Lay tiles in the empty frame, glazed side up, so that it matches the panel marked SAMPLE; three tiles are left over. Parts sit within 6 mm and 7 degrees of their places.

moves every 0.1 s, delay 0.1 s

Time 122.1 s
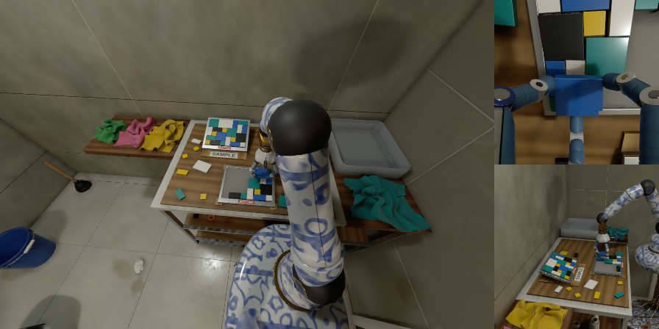C552 R513656353499599488419507559059t500465646i536520647m470518646e518543297 E506553

R457503477497499501500
R460506477497499501500
R467506481
R476505487
R487503493499500501500
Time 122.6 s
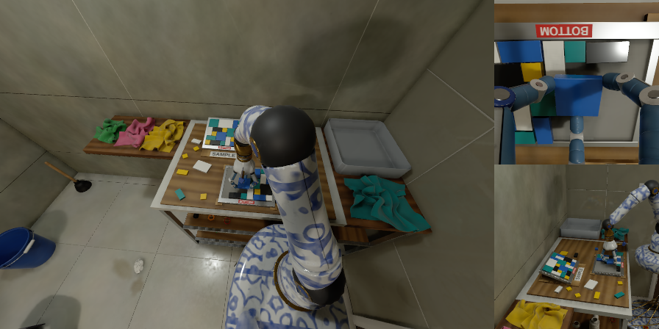C552 R493659341499599484418509557059t500465646i536520647m470518646e512543293 E506553

hold
hold
hold
R500504501499498500500
R500509502499496500500
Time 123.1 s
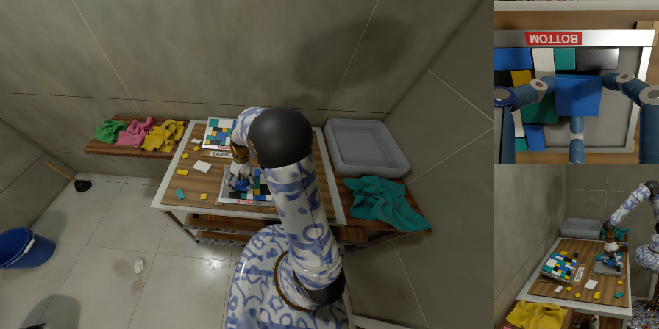C552 R492660341499598482418509556059t500465646i536520647m470518646e511544295 E506553

R500509502
R501507501m505497499
hold
R501501500
hold
